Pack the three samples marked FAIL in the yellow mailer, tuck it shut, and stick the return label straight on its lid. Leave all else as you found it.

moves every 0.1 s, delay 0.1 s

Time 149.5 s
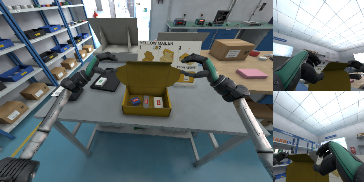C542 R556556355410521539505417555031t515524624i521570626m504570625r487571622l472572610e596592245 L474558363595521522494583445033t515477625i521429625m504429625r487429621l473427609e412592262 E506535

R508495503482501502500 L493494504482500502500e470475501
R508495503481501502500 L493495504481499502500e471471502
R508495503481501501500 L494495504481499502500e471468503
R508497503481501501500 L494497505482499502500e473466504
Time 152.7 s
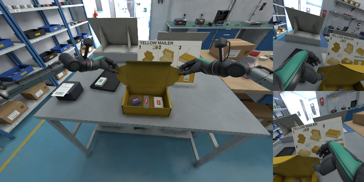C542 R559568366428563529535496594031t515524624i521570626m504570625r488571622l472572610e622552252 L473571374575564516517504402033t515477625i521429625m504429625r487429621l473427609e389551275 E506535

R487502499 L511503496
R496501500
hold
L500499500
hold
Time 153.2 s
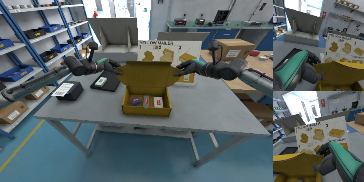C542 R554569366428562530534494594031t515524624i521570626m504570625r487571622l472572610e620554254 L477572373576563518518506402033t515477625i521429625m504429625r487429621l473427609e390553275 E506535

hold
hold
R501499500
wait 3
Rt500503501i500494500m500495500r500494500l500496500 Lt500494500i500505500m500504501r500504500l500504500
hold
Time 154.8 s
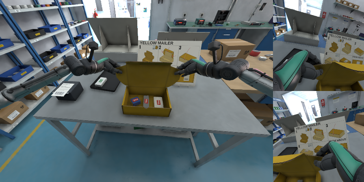C542 R554569366428562530534494594003t515537625i521553626m504556626r487559622l472558610e620554254 L477572373576563518518506402005t515463625i521443626m504444626r487440622l473441610e390553275 E506535

Rt500502499i500496499m500499499l501494499 Lt500500499i500506499m500502499r500505500l500505500
Rt501515495i499491497m500497498r500499500l500494500 Lt501485494i499506497m501504497r501502499l500505500
Rt503527488i498484493m500494496r500498499 L500500500t503471488i499510495m501507496r501503499
Rt504535482i498479490m500491495r501497499 Lt505462480i499514492m501509495r501504498
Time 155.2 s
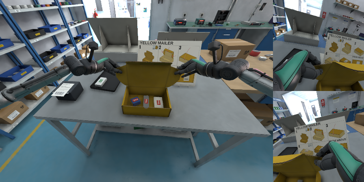C542 R554569366428562530534494594000t515539624i521551626m504554625r487559621l472551609e620554254 L477572373576563518518506402000t515461624i521448625m504446625r488443622l473448610e390553275 E506535

Rt505533483r501497499 Lt505465482i499516492
Ri500478489m501490495 Lm500511495
R500501497500506500500 L500499498499495500500
R499501495499513500500 L499500495499487500500
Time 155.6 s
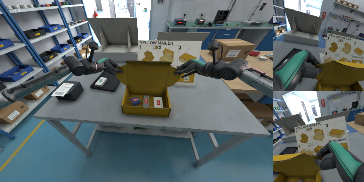C542 R554569366428562530534494594000t515540624i521551626m504554625r488557620l472549609e620554254 L477571373576563518518506402000t514459624i517447624m503446625r488444621l473449610e390553275 E506535

R498500494499517500500 L499501494499482499500
R497500494499518501500e498505501 L500501494499481499500
R497500495500519501500 L500501495499481499500
R497500495500519501500i497480490 L500501495499481499500
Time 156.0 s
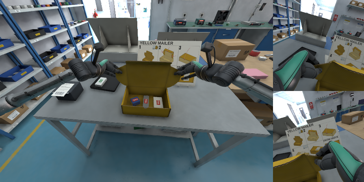C542 R554569364437562547556495582000t515540624i522551626m504554625r488558621l472549609e620556253 L478571371569563536542505409000t513459624i517448624m503446626r488443622l473449610e391556275 E506535

R496500494500519501500 L501501494499481499500e511508508
R496500494500519501500 L502501493499481499500e514508511
R495500494500518501500 L503501493499481499500
R495500493500518501500 L504502493499481499500
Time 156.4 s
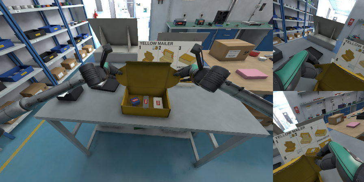C542 R553570362451561562577496564000t514540624i521551626m504554625r488559621l472549609e616560257 L478572369558562553565504424000t513459624i517448624m503445626r488442622l473449610e395560278 E506535

R493500493500519501500r500495498 L505502492500481499500
R491500493500519501500 L507502491500481499500
R486500493500516501500e477508522 L512502490499484499500
R480500492500512501500e476506522 L518501489499488499500
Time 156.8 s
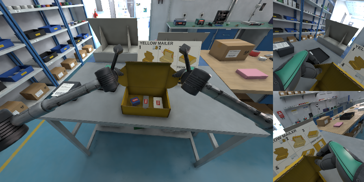C542 R550570360469561573591497541000t514540624i521551626m504554625r488559621l472549609e609565264 L480572366542561567583503445000t513459624i517448624m502445626r488442622l473449610e405565284 E506535

R476501491501508499500e478507518 L521503487501492500500e525506513
R476504490503504498500t505530484i498477489r500498500e482507512 L521505486503496501500t506468483i503520490m502511494e519505509
R481508487507501497500 L516509483507499502500m502509495
R488512482511499496500m501493497 L509514480511501502500t503469484r500501500
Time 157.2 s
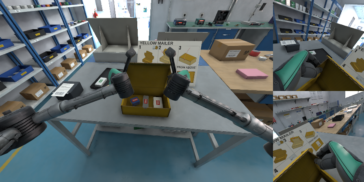C542 R543571355480558579595494529000t517541624i521555627m504552624r488555620l472549609e600568271 L486573361533558574589506456000t516457624i518444625m503447625r488447620l473449610e414568289 E506535

R491516479513497495500 L506517478513503503500t501470484i501520491
R492518480513496494500 L505520479513504503500
R493521482511495493500 L505521481513505504500t499472485i498520492r500501500e493516483
R494524484511494492500t500529485r500499500 L506521483513506506500t494471484i493517493m500506497e494519480
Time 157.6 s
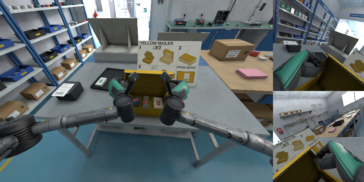C542 R543576348484542589594480526000t518542624i521556627m505552625r488555620l472549609e602572266 L485579353530544585589519459000t523457624i528443626m504449624r488448620l473449610e413572285 E506535

R495526486511494491500e504513482 L505523484513506508500e494519479
R495527488510494490500e502514483 L502526487513506509500t495472485i497524490r500501500e493517479
R495528491510494488500m500495497r500499500 L501527489513506509500i497521492e495515480
R496527493511494487500 L502527492513505510500t495473485i498525489e497511485
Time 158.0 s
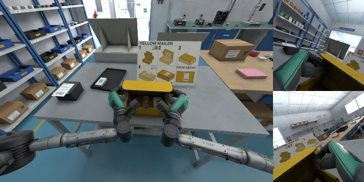C542 R542584342485527595589463525000t518541624i521556627m505551624r488554620l472549609e604577260 L485586347530528591584538460000t519455623i520441626m503448624r488449620l473449610e410580277 E506535

R496520496507496490500t499529485m499497498 L503521495509504508500i499527488r500501500
R496511499502497495500 L504512498i499524490
Lt494474486i499523491
L505504501498503502500
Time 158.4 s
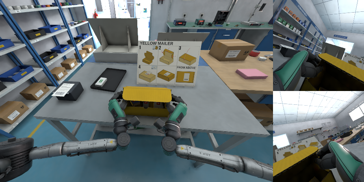C542 R542589339485518597584451522000t519542624i520557627m504549623r488553620l472549609e604579257 L484592345530519593580549464000t521456623i523440626m503450624r488450620l473449610e409583273 E506535

Rt497529485m501499500r500499500
L505503501t496476488i497520492m501503498r500501500
Lt496489495i498509497m501502499
Lt499500500i500499500m499500500r500499500
Rt496528485i498472487m500499500r500499500 Lt499501500m499499500r500498500l500499500
Lt499502500i501499500m500498500r500497500l500498500
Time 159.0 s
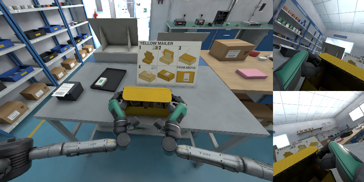C542 R542589339485518597584451522000t519542624i520557627m505550624r488552620l472549609e604579257 L485592345531519593579549464000t522456623i523438627m504449624r488451620l473449610e409583273 E506535

Lt499503500i501500500m500498500r500497500l500497500
Rt494529485r500499500 Lt499504500i500499499m500496500r500496500l500495500
Lt497512500i499496498m500490500r500490501l500486500
Lt496516501i499491498m500485501r500487501l500482500
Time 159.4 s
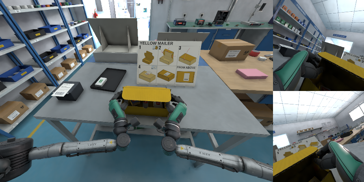C542 R542589339485518597584451522000t519541624i521557627m505549624r488551620l472549609e604579257 L485592344532520593579549462004t521459624i524434627m503447624r488447620l473446610e409583273 E506535

Rm500501500r500499500 Lt496519500i499485497m501484501r500484501l500483500
L501500501t497517500i498483497m501483501r499483501l499484499
Rt493528485i497472487m500495497 Lt498511500i498491500r499487501l500490499
Li499500501r500492500
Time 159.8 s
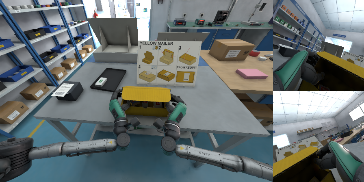C542 R542589340484518597584451523000t519541624i522557627m505550624r488550620l472549609e604579257 L485593345532520592578549462041t517479624i522419624m504428625r488429621l473425610e409583273 E506535

Lt499502500i500506502l500498500
hold
Rt492529485r500499500
hold
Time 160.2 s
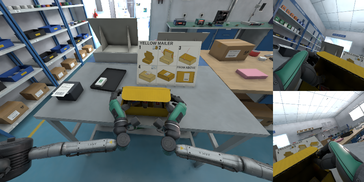C542 R542589340484518597584451523000t519541624i521556627m505548623r488550620l472549609e604579257 L485593345533521592578550461049t515485624i521420625m504421625r488421621l473419609e409583273 E506535

L497497493
L492493482
L483491478
Rt491529485i497472487m500497498r500499500 L473491482
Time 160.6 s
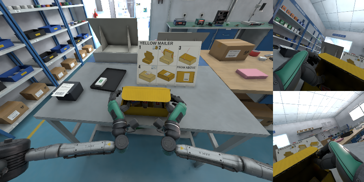C542 R542589339484518597584451523000t519541624i521556627m505548623r488549620l472549609e604579257 L484591341533521592578550461049t515485624i521421625m504421625r488421621l472418609e407582271 E506535

L466490492499502503500
L464488504497505507500e461463487
Rt490529484r500499500 L469488511495507510500
L478488513494508513500
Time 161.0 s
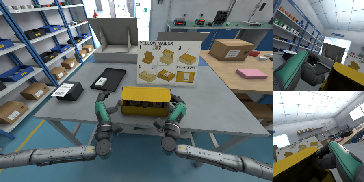C542 R542589340484518597584451523000t519540624i521556627m504548623r488548620l472549609e604579257 L471587337535525590574552457049t515485624i521421625m504421625r488421621l472418609e393572265 E506535

L486487511493509515500
L491485508493509515500
L494483504494509515500
L497482502494509514500
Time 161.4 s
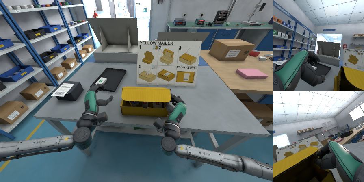C542 R542589340484518597584451523000t518540624i521556627m504548622r488547620l472549609e604579257 L464582342539541582556561443049t515485624i521421625m504421625r488421621l472418609e383557260 E506535

L501482502493509514500
L504483503493509515500
L505483505494510515500
L507483507494510515500
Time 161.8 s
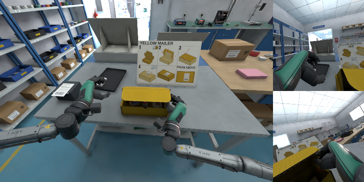C542 R542589340484518597584451523000t518540624i521556627m504548622r488547620l472549609e604579257 L464575342539557572534564431049t515485624i521421625m504421625r488421621l472418609e378547255 E506535

L511482506493509514500
L515481504493509514500
L522482499494509515500
L529483494494509515500
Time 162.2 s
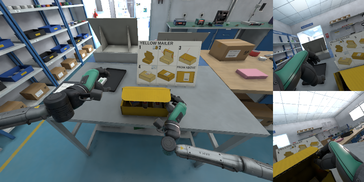C542 R542589340484518597584451523000t518540624i521556627m504548622r488547620l472549609e604579257 L468568344534572560510561421049t515485624i521421625m504421625r488421621l472418609e378543257 E506535

L538488490494509515500e519505538
L545492488494509514500e528506547
Rt489529484i497471486m500498499r500499500 L550495491494509514500e538507553
L553498496494508514500e546505554
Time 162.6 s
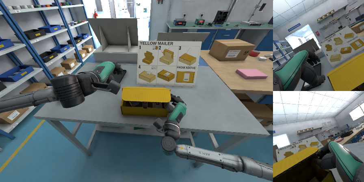C542 R542589340484518597584451523000t518540624i521556627m504548622r488547620l472549609e604579257 L484563341525583549487553416049t515485624i521421625m504421625r488421621l472418609e386545273 E506535

L550501500495507511500e547502546
L544506499496505507500e543502534
L536512498498502504500
Rt490530484r500499500 L530514498
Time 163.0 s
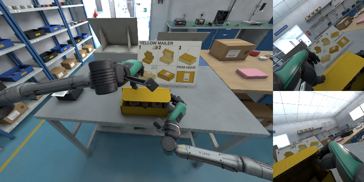C542 R541589339484518597584451523000t518540624i521556627m504548622r488546620l472549609e604579257 L505564339515590540470543415049t515485624i521421625m504421625r488421621l472418609e405547292 E506535

L519512498
L508504499
hold
Rr500499500
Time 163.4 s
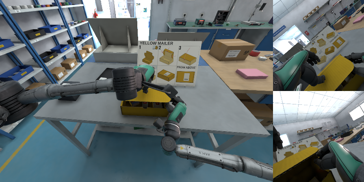C542 R541589340484518597584451523000t518540624i521556627m504548622r488546620l472549609e604579257 L513568338514591540469542415049t515485624i521421625m504421625r488421621l472418609e414550297 E506535

Rt495527487i498474488m500499500
Rt495513495i499488496
Rt500499500i501500500m500501500r500501500
Ri500501500r500502500l500501500
Rt499498500i500501500m500502500r500503500l500502500 L500500501
Rt498498500i499501500m500503500r500503500l500503500
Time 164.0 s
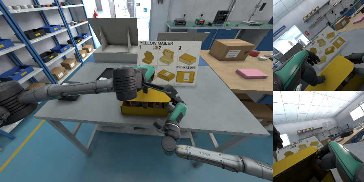C542 R541590339484519597584451524000t519539624i521558628m504548623r488546620l472549609e604579257 L513568338514591540469542415049t515485624i521421625m504421625r488421621l472418609e414550297 E506535

Rt499496500i500502499m500504500r500505500l500505500
Rt498491500i500510498m500511501r500511500l499515500
Rt498486500i500514497m500516502r500515501l499516500
Rt498483500i500516498m500519502r500518501l500517500
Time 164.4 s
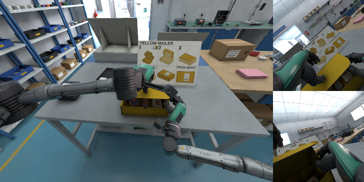C542 R541590340483520597583451525009t518534624i521562627m504554623r488552620l472556610e605578257 L513568339514591540469542415049t515485624i521421625m504421625r488421621l472418609e414550297 E506535

Rt498482500i500514500m500520502r500518502l500517500
Rt499482500i500514500m500519501r500519501l499520500
Rt499482500i500514500m500519500r500522501l500519498
Rt500482500i500516500m500518500r500519501l501516496
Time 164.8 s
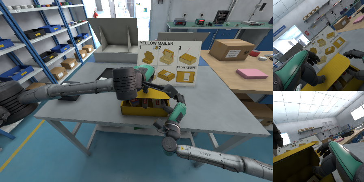C542 R541590340483520596583450525053t515513625i521582625m504579626r488575622l471581610e605578257 L514568339514591540469542415049t515485624i521421625m504421625r488421621l472418609e414550297 E506535

Rt500482499i500513501m500518500r500521499l502514494
Rt500487498i500514499m500515500r500517499l501511495
Rl500508496
hold
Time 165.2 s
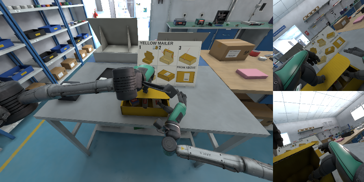C542 R541590340483520596583450525096t515490624i521602626m504602626r488602622l472601604e605578257 L514568339514591540469542415049t515485624i521421625m504421625r488421621l472418609e414550297 E506535

hold
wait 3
Lt499501501
R500499500
hold
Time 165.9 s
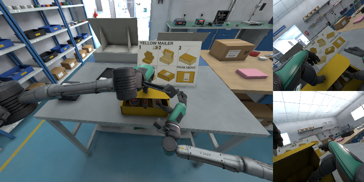C542 R541590340483520596583450525096t515488623i521604625m504606626r488607622l472605602e605578257 L514568339514591540469542415049t515485625i521421625m504421625r488421621l472418609e414550297 E506535

R500496491500499500500 L498502497
R501492479 L496506493500499500500
R512490476500498500500 L496507491500498500500
R528489481500498500500 L498506493500498500500
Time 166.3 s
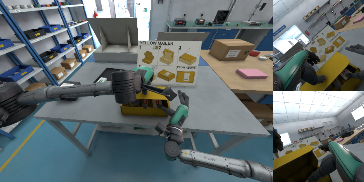C542 R542588334482521596583451526096t515488623i521604625m504606626r488607622l472605602e606578255 L512570337514591540470542414048t515485625i521421625m504421625r488421621l472418609e414550296 E506535

R536488492496496498500 L499503497t500502499
R536487503491493495500 L500502499
R529488510488491492500
R521489511487490491500 L500500500
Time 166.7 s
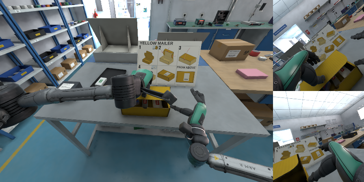C542 R556583332476530592578449537096t515488623i521604625m504606626r488607622l472605602e620566244 L512571335513591540471542414049t514485624i521421625m504421625r488421621l472418609e413551296 E506535

R516492511487490491500 Lt501501500
R513495510487490491500
R510497510487490491500
R507499510486490492500
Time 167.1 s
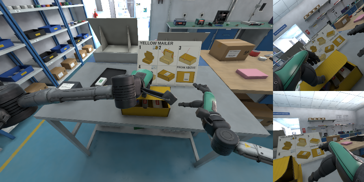C542 R562581336468551580564449558096t515488623i521604625m504606626r488607622l472605602e627551236 L512571335513591540471542414050t515486624i521421625m504421625r488421621l472418609e413551296 E506535

R506500510486490492500 Lt501500501
R505502510487489491500
R505502510487489491500
R505502510487490491500
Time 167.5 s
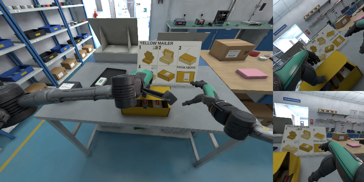C542 R564583340464569563547455576096t515488623i521604625m504606626r488607622l472605602e629545232 L512571335513591540471542414049t515486625i521421625m504421625r488421621l472418609e413551296 E506535

R504502510487490491500
R504502510486490491500
R504503511487490491500
R503503511488489491500
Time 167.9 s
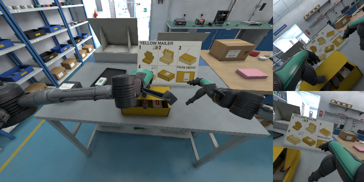C542 R566584344466584542529467590096t515488623i521604625m504606626r488607622l472605602e629542235 L512571335513591540471542414049t515486625i521421625m504421625r488421621l472418609e413551296 E506535

R502504512489487491500e496495519 Lt500500499
R500504513491486491500
R499504515495485491500
R498505516499484491500 Lt500499500
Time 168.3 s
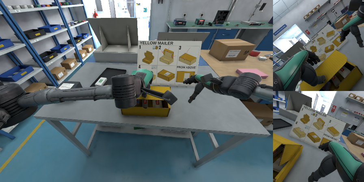C542 R567586349472593523508478597096t515488623i521604625m504606626r488607622l472605602e627541242 L512571335513591540471542414050t515486624i521421625m504421625r488421621l472418609e413551296 E506535

R498505516502483492500
R497504516504483494500
R496504516506483495500
R496504515507483495500
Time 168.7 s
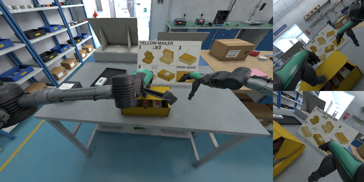C542 R566588356476595519481476595096t515488623i521604625m504606626r488607622l472605602e625541249 L512571335513591540471542414049t515485624i521421625m504421625r488421621l472418609e413551296 E506535

R496505514507483494500
R496504515506483494500
R496504515506482495500
R496504515507482495500
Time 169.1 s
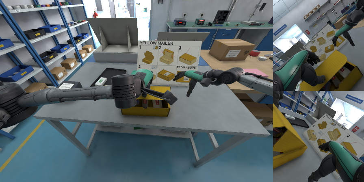C542 R564590362479595522455470584096t515488623i521604625m504606626r488607622l472605602e622543255 L512571335513591540471542414049t515485624i521421625m504421625r488421621l472418609e413551296 E506535

R496505515507483495500
R496504515506483495500 Lt500500501
R496504515506483495500
R495504515507483495500
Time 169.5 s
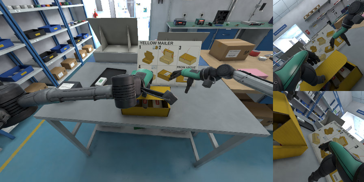C542 R562592369479594526433467567096t515488623i521604625m504606626r488607622l472605602e617548262 L512571335513591540471542414049t515485625i521421625m504421625r488421621l472418609e413551296 E506535

R494505515507483494500
R492505515507483494500
R487505513506483495500
R482507511506483495500e477501522 Lt500500499
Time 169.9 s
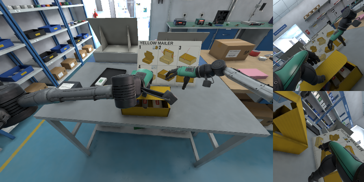C542 R559594375480593530416468544096t515488623i521604625m504606626r488607622l472605602e609552271 L512571335513591540471542414049t515485625i521421625m504421625r488421621l472418609e413551296 E506535

R474509508506483494500e476501521
R465509505507484494500e476503519
R459511502506484495500 Lt500501500
R458510501506484495500
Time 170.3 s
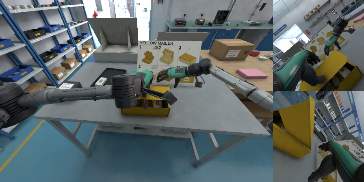C542 R546598378479592533406472519096t515488623i521604625m504606626r488607622l472605602e599554279 L512571335513591540471542414049t515485624i521421625m504421625r488421621l472418609e413551296 E506535

R459512501505486496500
R462513500505487496500
R475510499503491497500
R490504500
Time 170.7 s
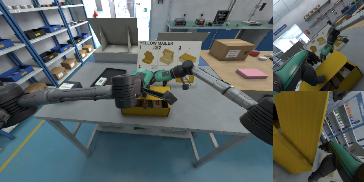C542 R529604379478591535403477497096t515488623i521604625m504606626r488607622l472605602e587556286 L512571335513591540471542414049t515485624i521421625m504421625r488421621l472418609e414551296 E506535

R499500500 Lt499501500
hold
hold
hold
